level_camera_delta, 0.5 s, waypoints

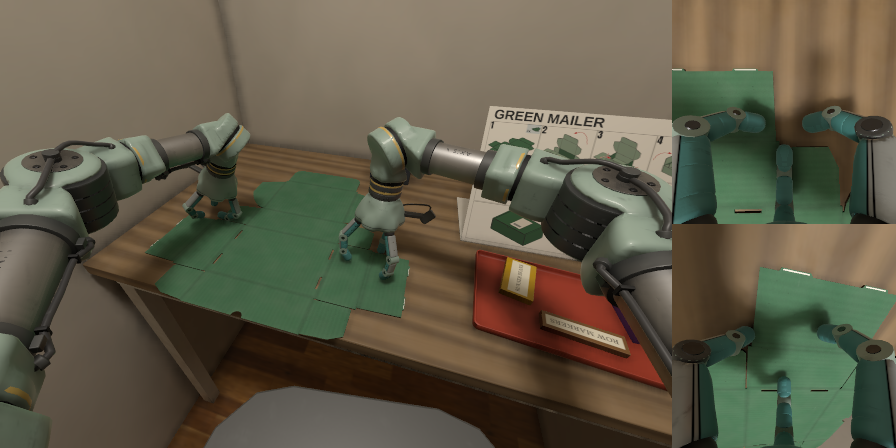R 75 430 424, -9 99 -11, -59 -14 -80, 78, tips 0 -44 146, 42 24 146, -42 24 146. L -316 437 590, -40 91 14, -18 -23 96, 38, tips 0 30 133, 26 -15 133, -18 -10 130. Base. Head 8 38. Camera 1250, 0 62 78, 100 0 0

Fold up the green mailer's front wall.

R535492481497502501493t500502499i496498500m504498500 L535493483499500502527t500505502i506497505m470479511 B500500500 E501500
